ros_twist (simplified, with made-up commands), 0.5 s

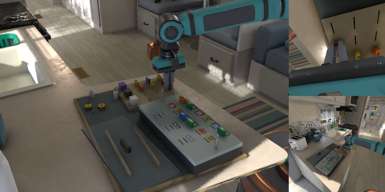R 545 -439 38, 0 0 -100, 92 -39 0, 8. Camera 1342 208 608, -61 -60 -51, -69 73 -3

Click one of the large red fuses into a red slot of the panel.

twist: {linear: {x: 0.010, y: 0.008, z: 0.058}, angular: {x: 0.00, y: 0.00, z: 0.00}}
gripper: {position: 0.000}
